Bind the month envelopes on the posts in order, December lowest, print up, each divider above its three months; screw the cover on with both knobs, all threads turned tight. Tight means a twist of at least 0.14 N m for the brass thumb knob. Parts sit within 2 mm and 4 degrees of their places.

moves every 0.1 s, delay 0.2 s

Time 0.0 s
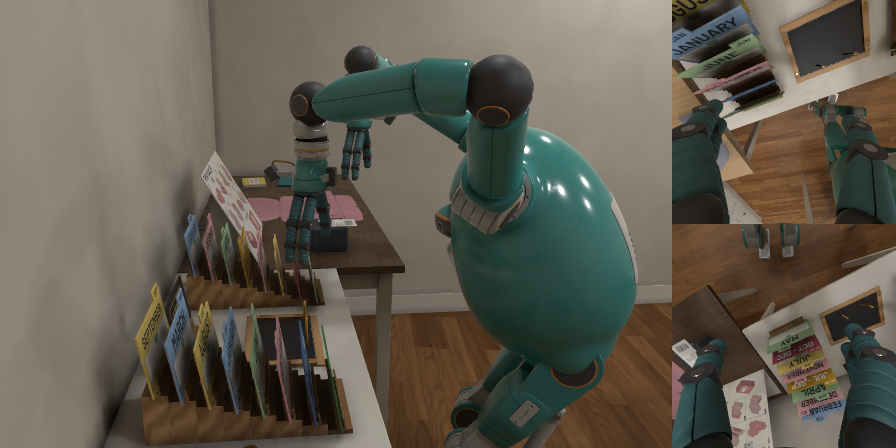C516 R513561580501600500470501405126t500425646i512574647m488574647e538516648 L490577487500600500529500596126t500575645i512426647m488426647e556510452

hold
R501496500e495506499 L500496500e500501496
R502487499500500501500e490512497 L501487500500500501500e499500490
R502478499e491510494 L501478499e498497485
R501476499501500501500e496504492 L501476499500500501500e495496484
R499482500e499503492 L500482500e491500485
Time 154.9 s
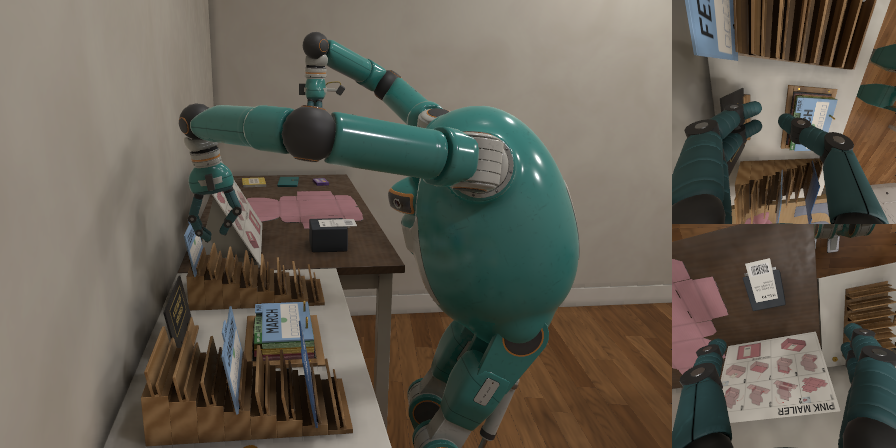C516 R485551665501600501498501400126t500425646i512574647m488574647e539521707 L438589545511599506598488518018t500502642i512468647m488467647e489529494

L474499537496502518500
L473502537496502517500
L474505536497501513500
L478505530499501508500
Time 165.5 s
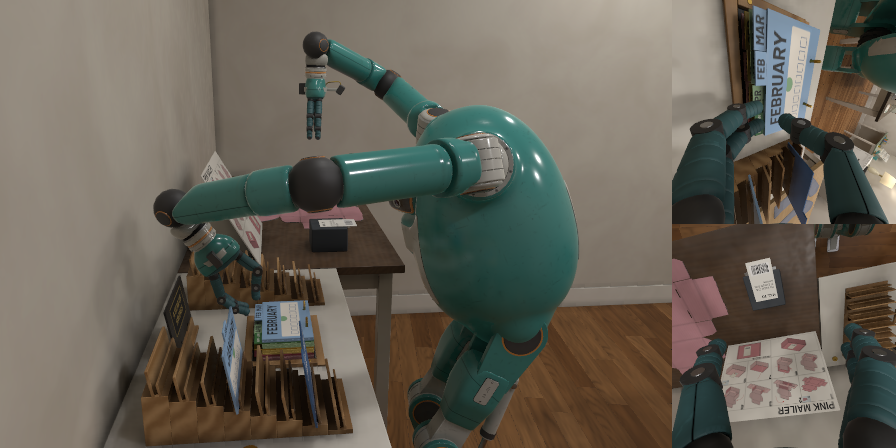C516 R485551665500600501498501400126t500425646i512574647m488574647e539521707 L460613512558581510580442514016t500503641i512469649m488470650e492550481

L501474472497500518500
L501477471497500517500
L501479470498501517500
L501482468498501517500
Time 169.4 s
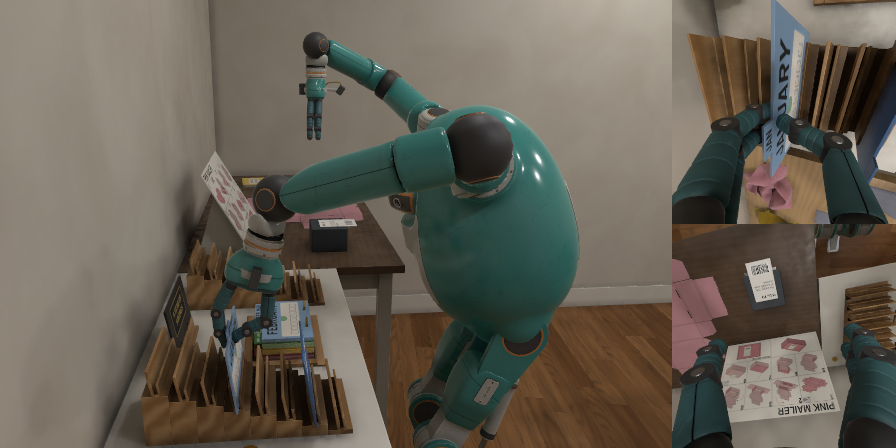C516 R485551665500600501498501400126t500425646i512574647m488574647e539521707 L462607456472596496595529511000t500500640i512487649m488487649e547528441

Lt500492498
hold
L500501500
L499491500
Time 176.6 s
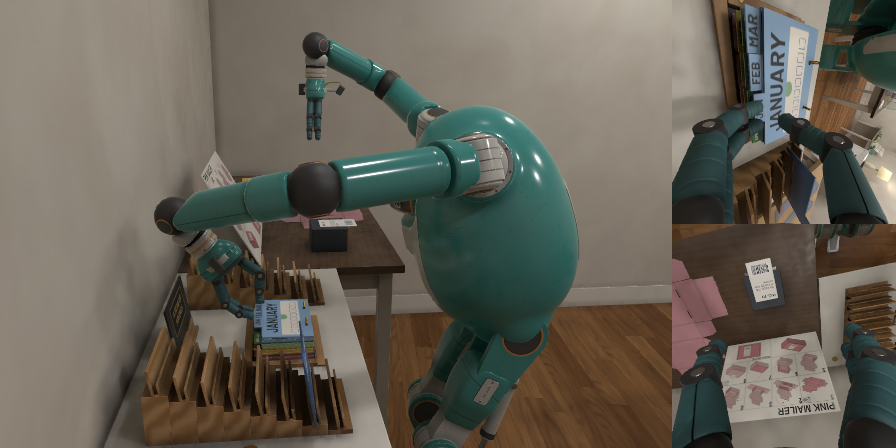C516 R485551665500600501498501400126t500425646i512574647m488574647e539521707 L462616513561578510577438512016t500502642i512469650m488469650e493551480

L517483472498500518500i500499498m500499498e540473459
L517484471498500518500i500499498m500499498e542474464
L517486470497501517500
L518489469497501517500
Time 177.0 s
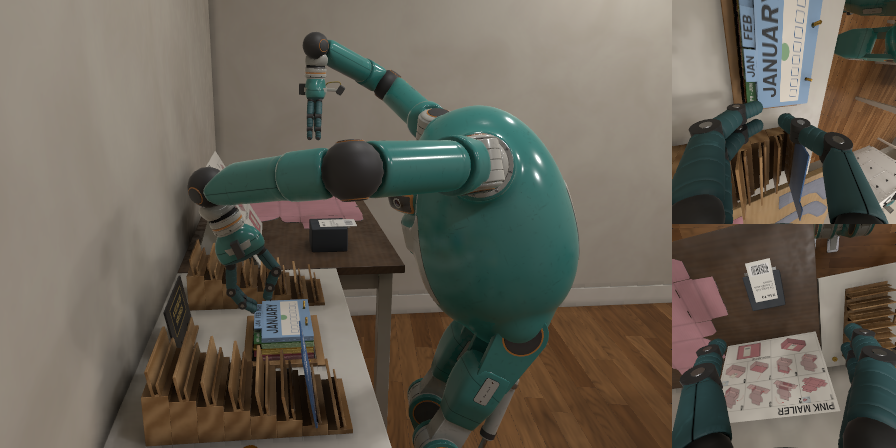C516 R485551665501600501498501400126t500425646i512574647m488574647e539521707 L469608501538592506592462513016t500502642i512468648m488468648e509538459

L518491469498500518500
L518495468498500517500
L518497467498501517500
L518499468498501517500
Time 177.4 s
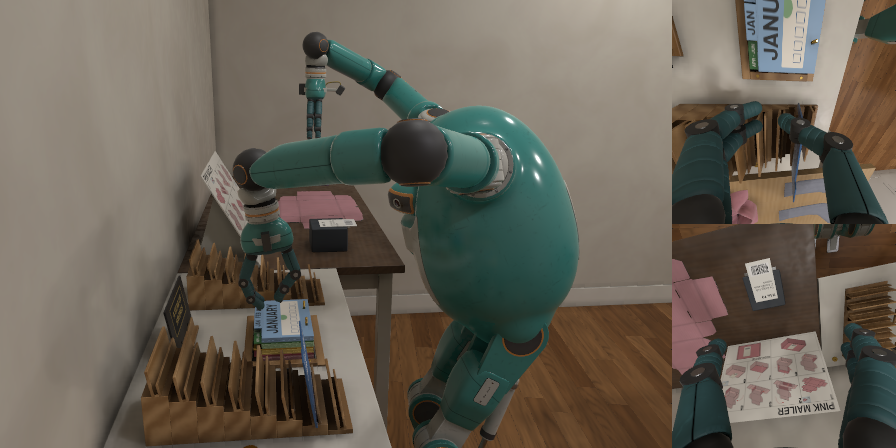C516 R485551665500600501498501400126t500425646i512574647m488574647e539521707 L476603487511599502598489513017t500502642i512468647m488468647e531530446

L518501468498500517500
L518503467498500516500
L518504467498500514500
L515504471498500508500
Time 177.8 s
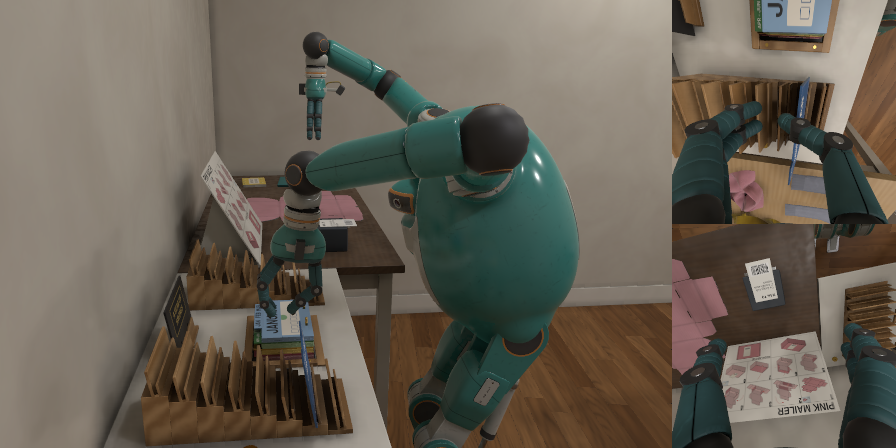C516 R485551665500600501498501400126t500425646i512574647m488574647e539521707 L483603473485599499598515512017t500502642i512468647m488468647e556524441

L511503478499500503500
L505502488
L501501496
hold
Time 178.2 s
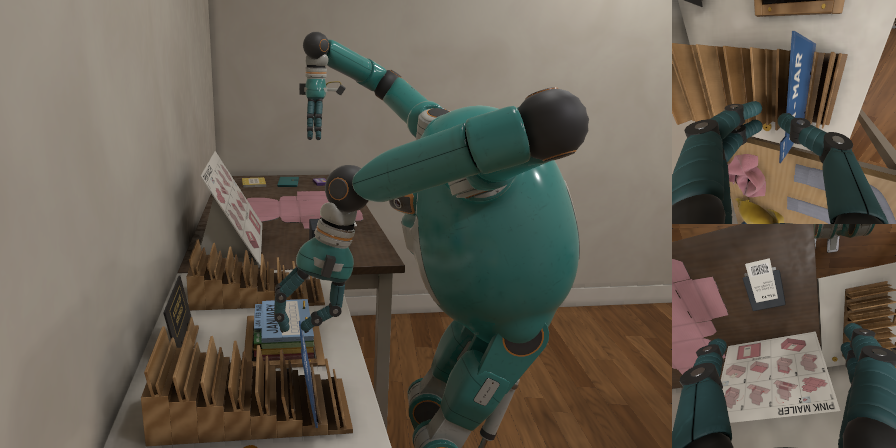C516 R485551665500600501498501400126t500425646i512574647m488574647e539521707 L490604461472596496595529512017t500502642i512468647m488468647e572520442

hold
hold
L501507501
L502514501
L503518501501500499500
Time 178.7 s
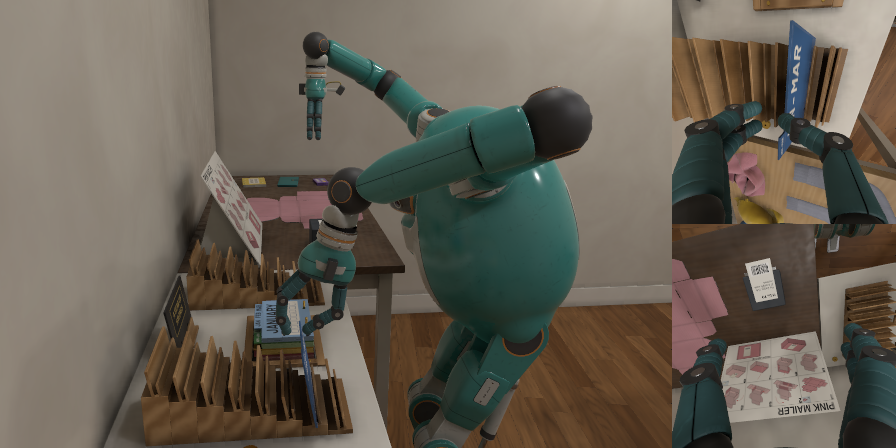C516 R485551665500600501498501400126t500425646i512574647m488574647e539521707 L490605460472596496595528512017t500502642i512468647m488468647e573520442

L504519501
L503518501
L503515501
L502508500
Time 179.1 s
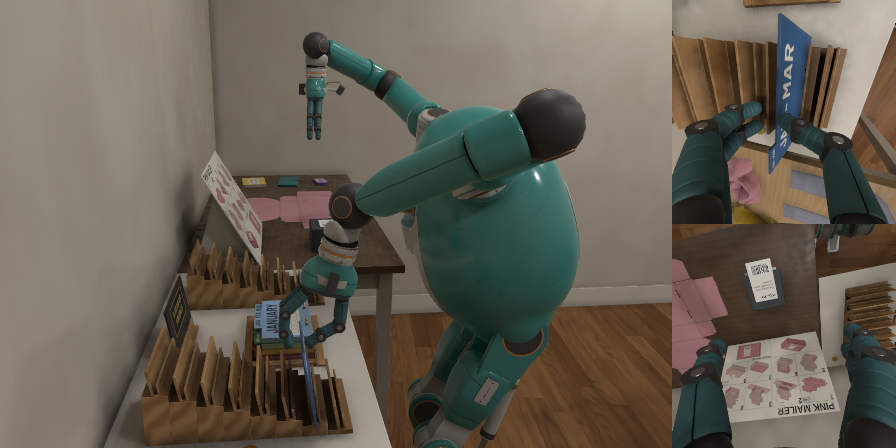C516 R485551665500600501498501400126t500425646i512574647m488574647e539521707 L491612460473596497595528512017t500502642i512468647m488468647e570520442

hold
L500500500
hold
Lt500495497i500509500m500510500
Li500509502m500509502
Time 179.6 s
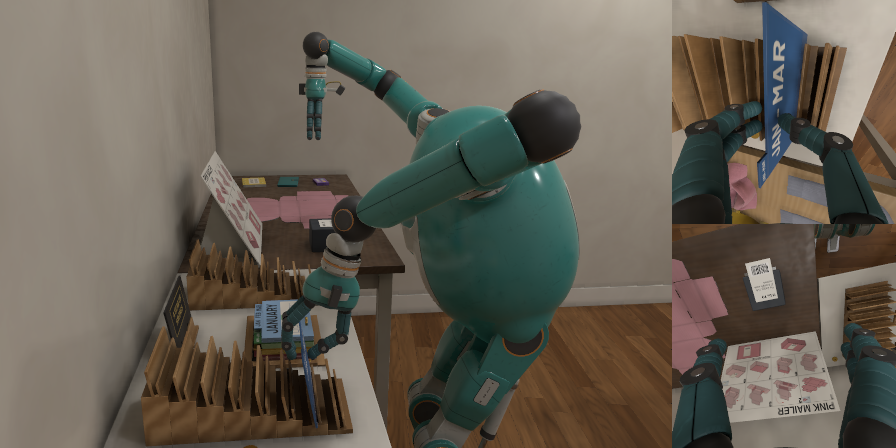C516 R485551665500600501498501400126t500425646i512574647m488574647e539521707 L492616461472596497595528512017t500502642i512468647m488468647e569521442

Li500510502m500509502
Li500511501m500511501
Li500513499m500513499
Li500514498m500514498
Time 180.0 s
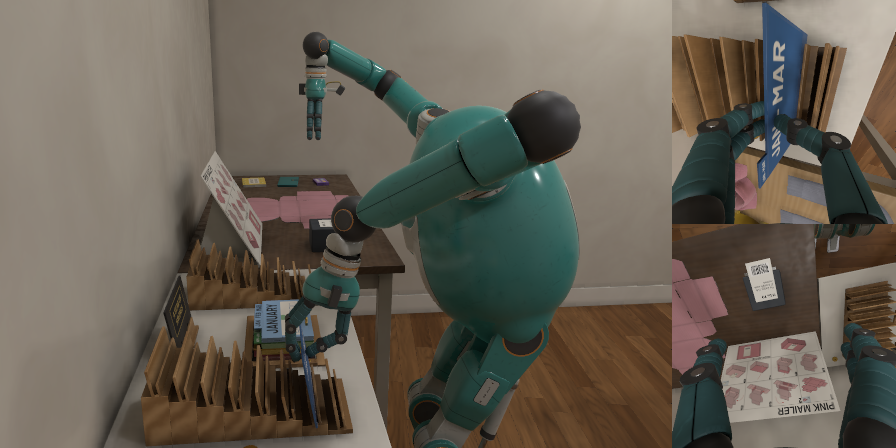C516 R485551665500600501498501400126t500425646i512574647m488574647e539521707 L492616461473596497595528512003t500498639i512477649m488476649e569521442

Li500515497m500514497
Li500516496m500515496
Lt500497499i500515495m500515495
Lt500495499
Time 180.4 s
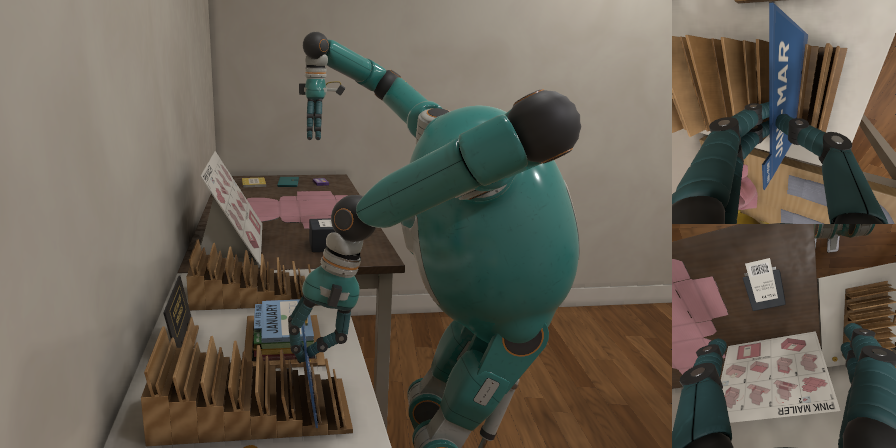C516 R485551665500600501498501400126t500425646i512574647m488574647e539521707 L492615461472596497595528512000t500500640i512486649m488486649e569521442

Lt500492498
Lt500490497
hold
L500500500
L499491500e505502499
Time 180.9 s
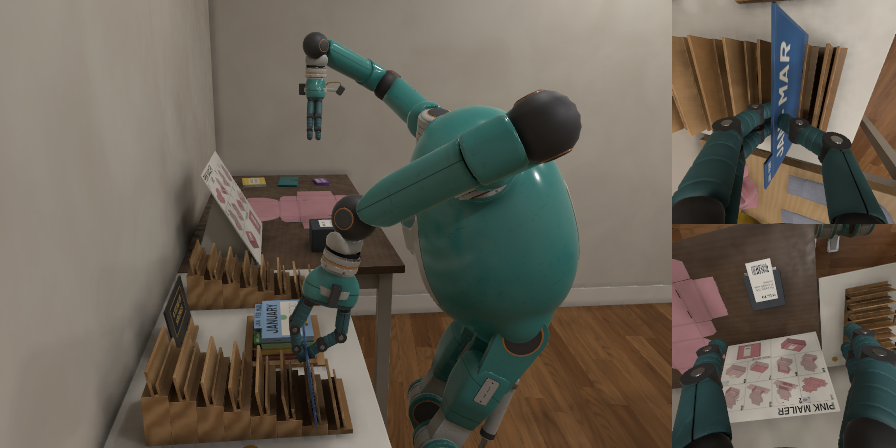C516 R485551665500600501498501400126t500425646i512574647m488574647e539521707 L492615461472596497595528512000t500500641i512487649m488487649e569521442

L496479502
L492469512500500497500
L488468523500500492500
L484477530501500487500
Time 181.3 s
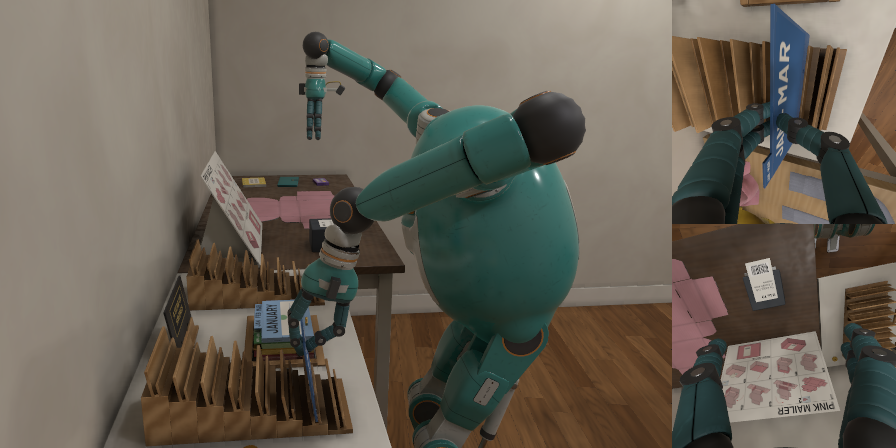C516 R485551665500600501498501400126t500425646i512574647m488574647e539521707 L491611461472596497595528512000t500499642i512487649m488487649e571521442

L482488533502500483500
L480496535502500481500
L480499535502500481500
L481501535502500482500
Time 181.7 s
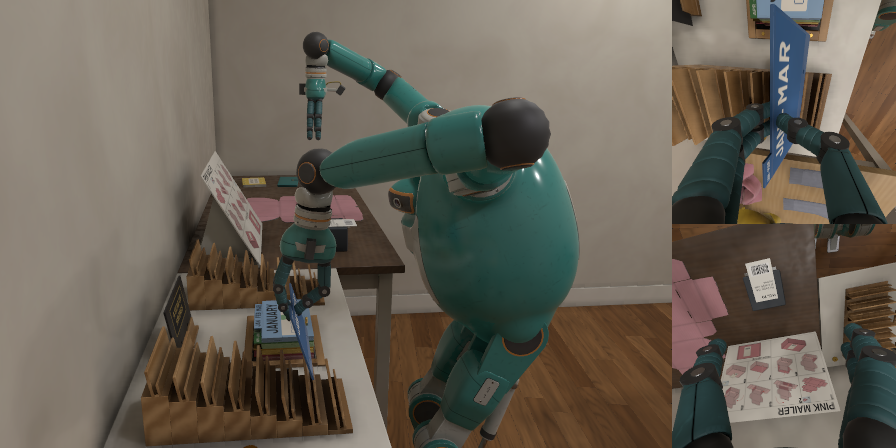C516 R485551665500600501498501400126t500425646i512574647m488574647e539521707 L485601473490599499599510512000t500499642i512487649m488487649e556524441

L481502534502500482500
L480503534502500481500e443511528
L480503534502500481500e447512532
L480503534502500482500e450515536
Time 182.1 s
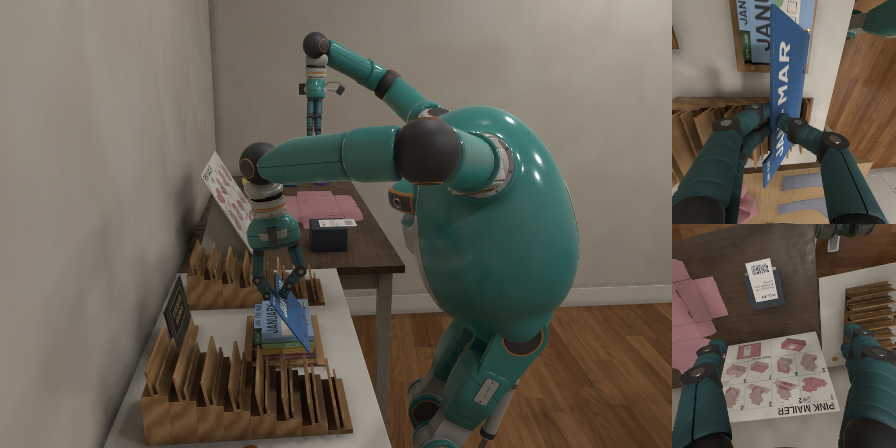C516 R485551665500600501498501400126t500425646i512574647m488574647e539521707 L477601488518598502598482512000t500499642i512487649m488487649e528531447

L480505534502500482500
L481509533502500482500
L481514532502500482500
L483522529502500482500
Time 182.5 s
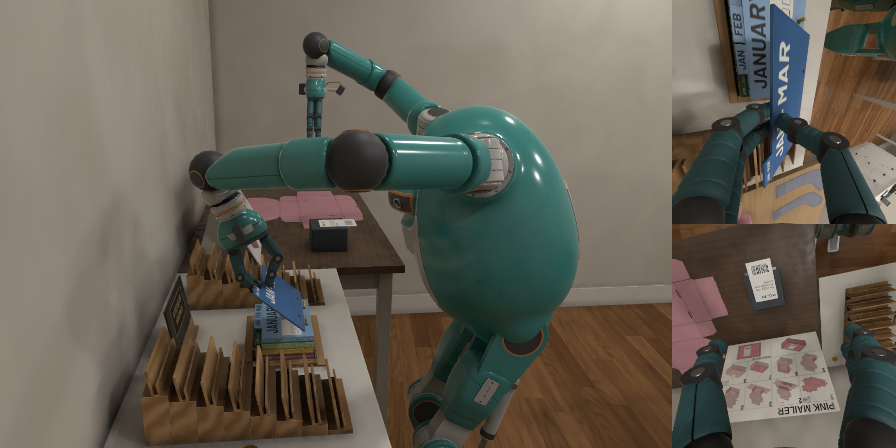C516 R485551665500600501498501400126t500425646i512574647m488574647e539521707 L468602503545589505588455511000t500499642i512487649m488487649e506537463

L486527525501500483500
L491528517501500489500
L495524510501500496500
L498513503
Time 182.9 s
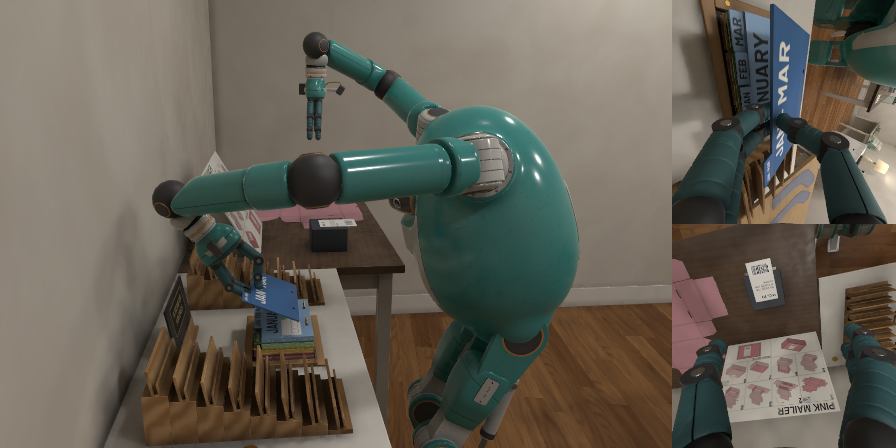C516 R485551665500600501498501400126t500425646i512574647m488574647e539521707 L462610516568573508573432509000t500499642i512487649m488487649e490550485

L499504500
hold
hold
L500500500
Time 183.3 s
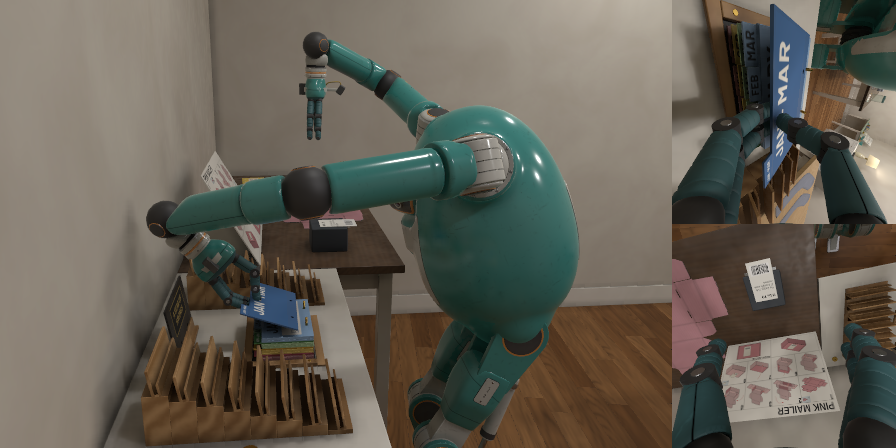C516 R485551665500600501498501400126t500425646i512574647m488574647e539521707 L460616518570571508570429509000t500499642i512487649m488487649e488556492

hold
hold
L504495500500500499500
L508491501500500498500
L511493502500500498500
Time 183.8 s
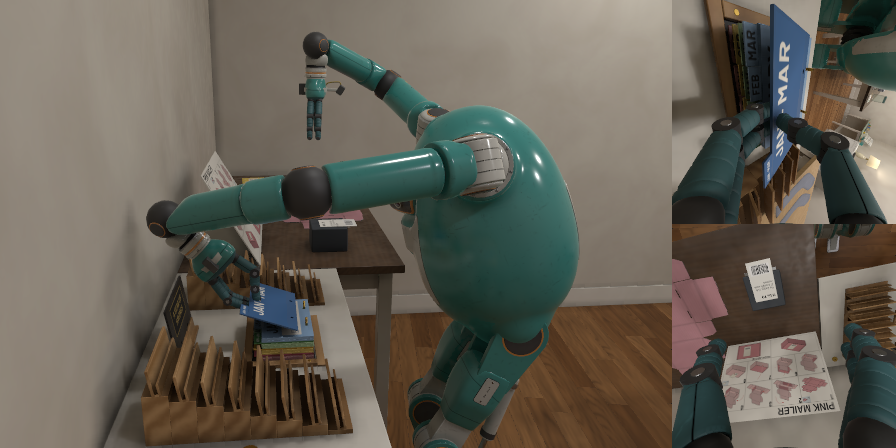C516 R485551665500600501498501400126t500425646i512574647m488574647e539521707 L461616518570571508570429509000t500499642i512487649m488487649e488556492

L513498503
L511501502500499499500
L508502501
L505504501
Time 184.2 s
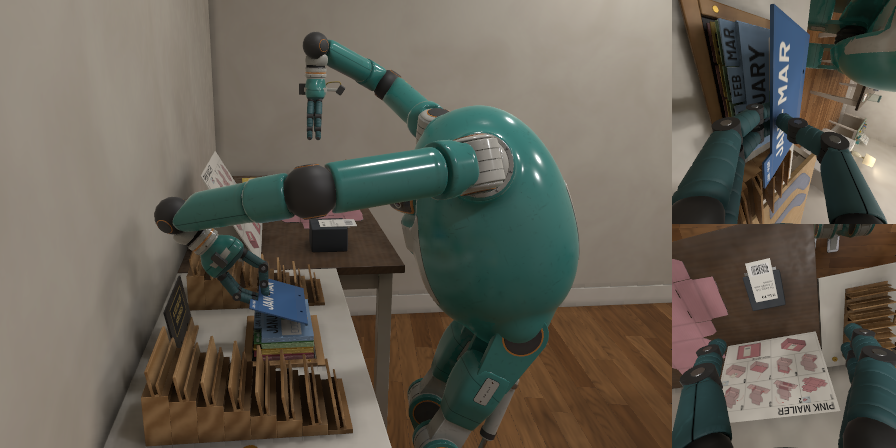C516 R485551665500600501498501400126t500425646i512574647m488574647e539521707 L465614519572569508569428509000t500499642i512487649m488487649e490554487

L502506501
L500507500
L499507499
L499508500
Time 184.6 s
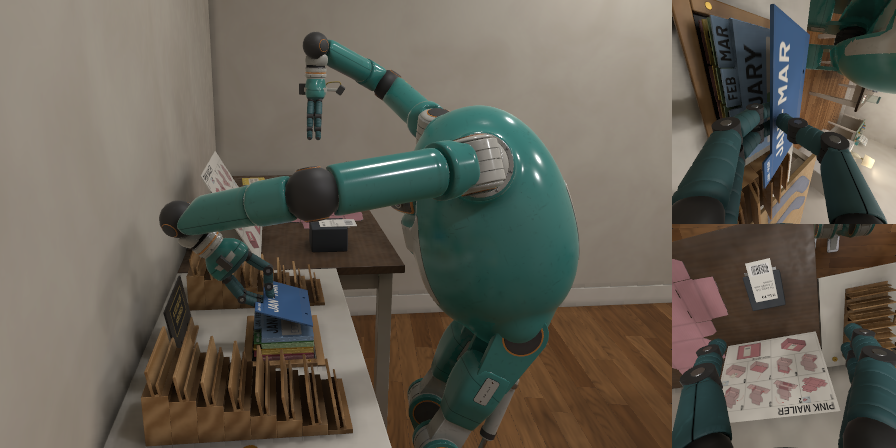C516 R485551665500600501498501400126t500425646i512574647m488574647e539521707 L467616519572569509568427510000t500499642i512487649m488487649e491555485

L500508500
L500505500
L500502500
hold
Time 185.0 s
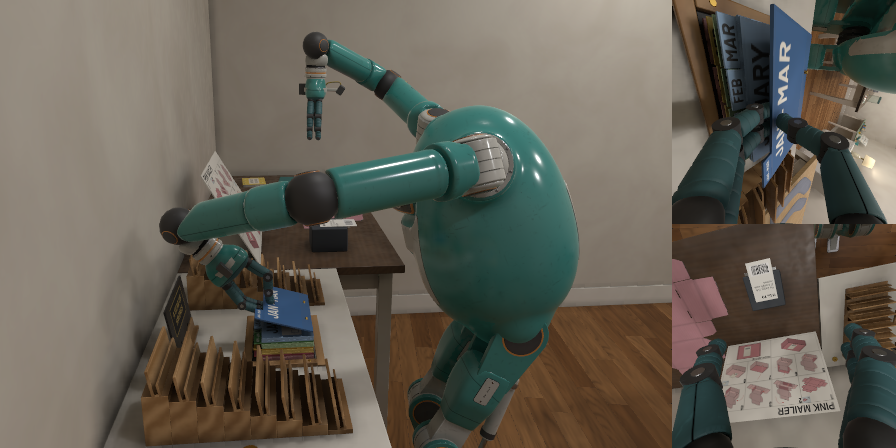C516 R485551665500600501498501400126t500425646i512574647m488574647e539521707 L467619519572569509568427509000t500499642i512487649m488486649e490557486

hold
hold
Lt500505500i500488500m500488500
Lt500508500i500489499m500489499
Lt500511501
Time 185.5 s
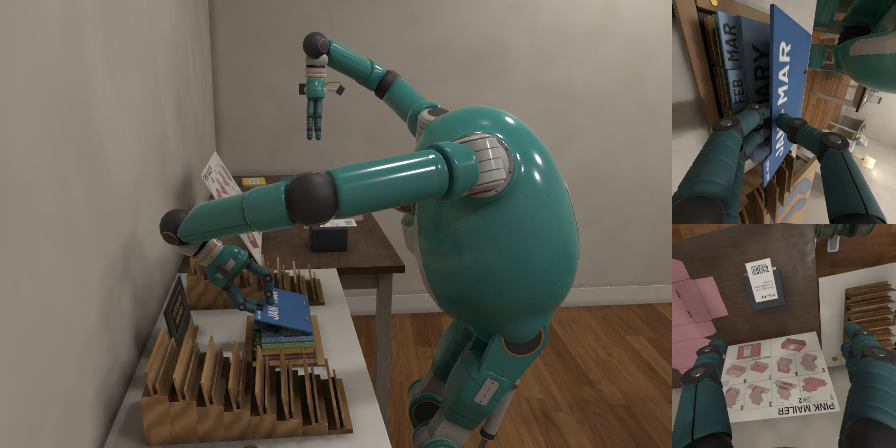C516 R485551665500600501498501400126t500425646i512574647m488574647e539521707 L467620519572569509568427509000t500499642i512487649m488486649e490557486

Lt500504501i500487500m500487500
Lt500498500i500490501m500491501
Lt500495500i500494501m500494501
Lt500495500i500499501m500499501
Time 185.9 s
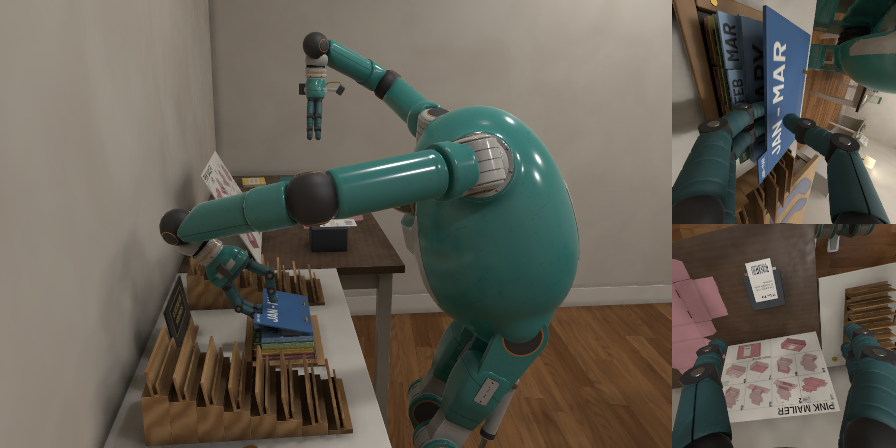C516 R485551665500600501498501400126t500425646i512574647m488574647e539521707 L467620519572569509568427509016t500508642i512475649m488475648e490557486

Lt500497500
hold
hold
hold
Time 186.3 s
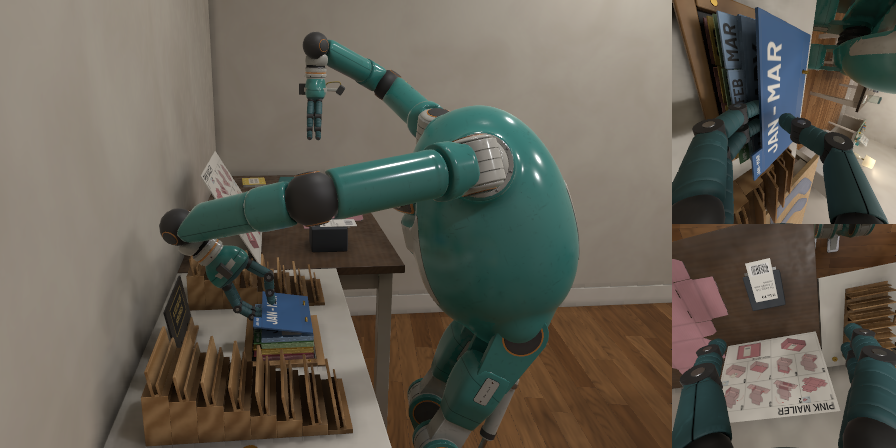C516 R485551665500600501498501400126t500425646i512574647m488574647e539521707 L467620519572569509568427509016t500502642i512469650m488469650e490557486

L493497499499500503500
L486494498499500506500
L483491499499500511500
L483489499499501515500i500500499m500500499e502479491
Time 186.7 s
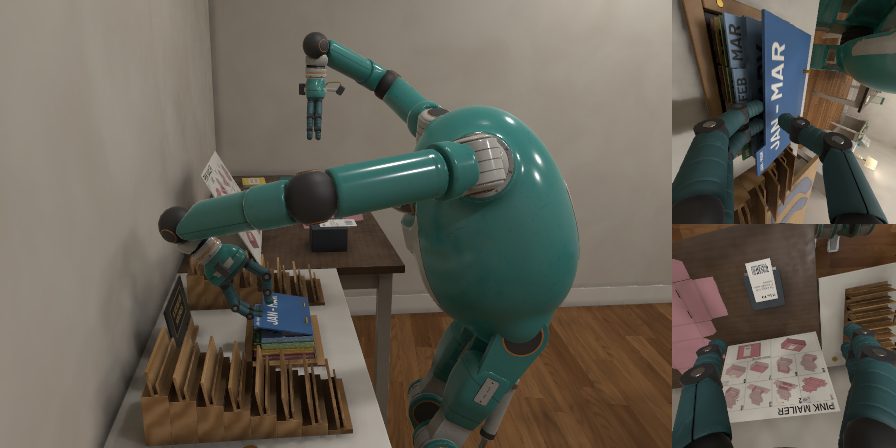C516 R485551665500600501498501400126t500425646i512574647m488574647e539521707 L465619519570571508570430510015t500502642i512469650m488469650e490556486

L482486498498500517500i500499498m500499498
L482485497498500517500i500498498m500498498
L482486498499500517500i500498498m500498498
L482486498498500518500
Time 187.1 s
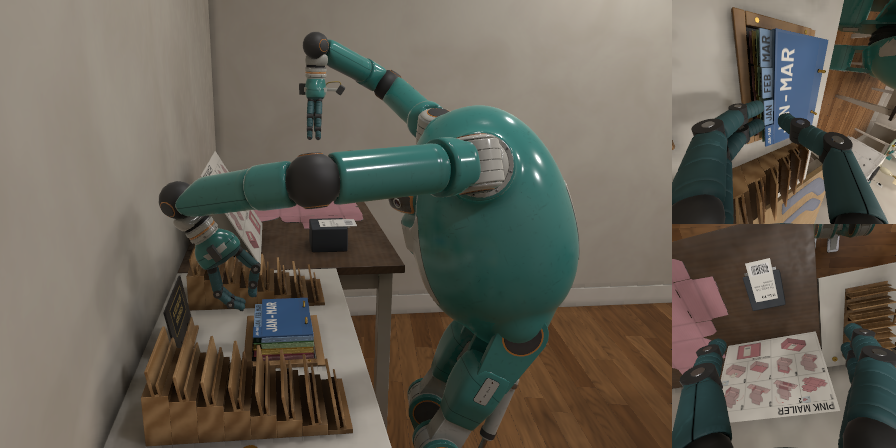C516 R485551665500600501498501400126t500425646i512574647m488574647e539521707 L457614518553585506584447511015t500502642i512469649m488469649e491549483

L482486498498500518500i500499499
L481487498498500517500
L480489498498500517500
L480491497498500517500
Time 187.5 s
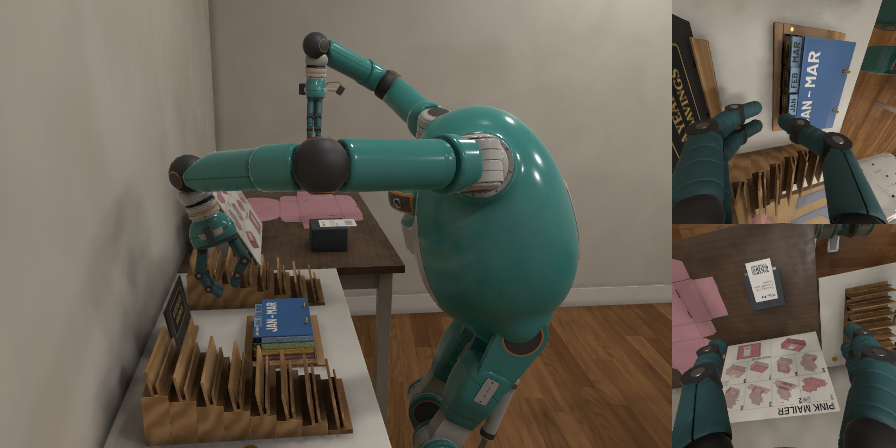C516 R485551665500600501498501400126t500425646i512574647m488574647e539521707 L448608517529596503595471512017t500502642i512468647m488468647e494541478

L480493497499500517500
L479495497499500518500
L478498498498500518500
L478500498498500517500
